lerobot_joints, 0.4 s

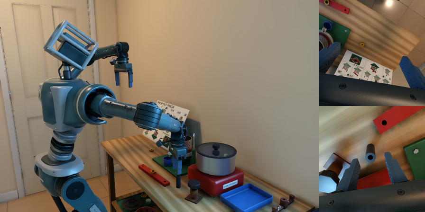R joints 50 93 -74 114 82 -67 52, 318 -447 95, 0 1 -100, 48 88 0, 46. L joints 129 12 -89 90 -52 99 -99, 352 -15 462, 0 0 -100, 0 100 0, 110. Torso joints 426. Base. Camera -492 -1146 640, 69 69 -22, 70 -71 -2
{"right_j1.pos": 49.5, "right_j2.pos": 92.5, "right_j3.pos": -73.9, "right_j4.pos": 113.9, "right_j5.pos": 81.7, "right_j6.pos": -67.2, "right_j7.pos": 52.0, "right_grip.pos": 42, "left_j1.pos": 128.6, "left_j2.pos": 12.0, "left_j3.pos": -89.0, "left_j4.pos": 89.6, "left_j5.pos": -51.9, "left_j6.pos": 98.5, "left_j7.pos": -99.1, "left_grip.pos": 100, "t1.pos": 426.3, "forward.pos": 0.0, "left.pos": 0.0, "turn_left.pos": 0.0}

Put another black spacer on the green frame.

{"right_j1.pos": 47.1, "right_j2.pos": 90.0, "right_j3.pos": -75.8, "right_j4.pos": 110.2, "right_j5.pos": 79.7, "right_j6.pos": -63.3, "right_j7.pos": 51.4, "right_grip.pos": 42, "left_j1.pos": 128.7, "left_j2.pos": 12.0, "left_j3.pos": -89.0, "left_j4.pos": 89.6, "left_j5.pos": -51.9, "left_j6.pos": 98.5, "left_j7.pos": -99.1, "left_grip.pos": 100, "t1.pos": 426.3, "forward.pos": -0.1, "left.pos": 0.1, "turn_left.pos": 0.0}
